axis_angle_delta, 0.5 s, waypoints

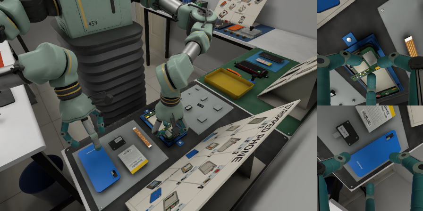R 440 -247 90, 32 -3 -95, 51 -84 20, 79, tips 0 -48 146, 41 24 146, -41 24 146. L 528 -12 32, 0 0 -100, 0 -100 0, 32, tips 0 22 132, 23 -11 133, -22 -10 132. Base. Camera 793 -271 517, -56 45 -70, 62 78 1

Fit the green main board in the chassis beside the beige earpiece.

right position: 0.0 0.0 0.0; rotation: -0.99 -0.06 0.10 0.1; gripper: 8.0; thumb: 0.0 0.1 0.0; index: 0.0 0.0 0.0; middle: 0.0 0.0 0.0
left position: -0.1 0.2 -1.3; rotation: 0.04 0.04 -1.00 1.5; gripper: 1.7; thumb: 0.0 0.1 0.1; index: -0.6 0.2 -0.2; middle: 0.6 0.0 -0.2
base: 0.0 0.0 0.0
